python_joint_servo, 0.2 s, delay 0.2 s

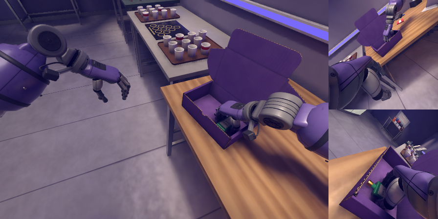R joints 75 67 -65 117 44 -51 23, 497 -235 19, 9 -15 -98, 85 53 0, 40, tips 15 18 124, 21 72 125, 4 73 126, -13 73 122. L joints 83 46 -41 94 87 -81 -38, 534 174 126, 0 1 -100, -29 96 1, 47, tips 15 -15 124, 21 -78 126, 4 -78 125, -13 -79 121. Torso joints 377. Base. Head 0 49. Camera 180 0 472, 65 0 -76, 0 -100 0
right.servo_j([1.317, 1.162, -1.141, 2.047, 0.770, -0.882, 0.398])
right.gripper.move(0.040)
right.move_thumb(0.015, 0.018, 0.124)
right.move_index(0.021, 0.072, 0.125)
right.move_middle(0.004, 0.073, 0.126)
right.move_ring(-0.013, 0.073, 0.122)
left.servo_j([1.442, 0.796, -0.711, 1.642, 1.526, -1.420, -0.663])
left.gripper.move(0.047)
left.move_thumb(0.015, -0.015, 0.124)
left.move_index(0.021, -0.078, 0.126)
left.move_middle(0.004, -0.078, 0.125)
left.move_ring(-0.013, -0.079, 0.121)
torso.move(0.377)
base.move(0.000, 0.000, 0.000)
head.move(0.001, 0.860)

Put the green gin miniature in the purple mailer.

right.servo_j([1.319, 1.163, -1.140, 2.049, 0.772, -0.885, 0.398])
right.gripper.move(0.046)
right.move_thumb(0.015, 0.014, 0.124)
right.move_index(0.021, 0.076, 0.125)
right.move_middle(0.004, 0.077, 0.126)
right.move_ring(-0.013, 0.077, 0.122)
left.move_index(0.021, -0.077, 0.126)
head.move(0.003, 0.860)
